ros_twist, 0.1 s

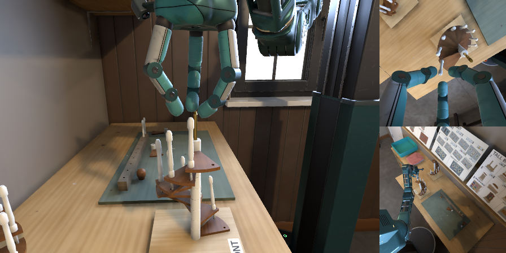R 462 493 283, 6 -1 -100, -91 -42 -5, 23, tips 0 -20 152, 17 10 152, -17 10 152. Base. Camera 473 779 337, -3 -96 -28, -100 3 -1

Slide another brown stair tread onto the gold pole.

twist: {linear: {x: 0.073, y: -0.113, z: 0.059}, angular: {x: 0.15, y: -0.31, z: -0.47}}
gripper: {position: 0.031}
thumb: {thumb_x: 0.000, thumb_y: 0.000, thumb_z: 0.000}
index: {index_x: 0.000, index_y: 0.000, index_z: 0.000}
middle: {middle_x: 0.000, middle_y: 0.000, middle_z: 0.000}
cmd_vel: {linear: {x: 0.000, y: 0.000}, angular: {z: 0.00}}
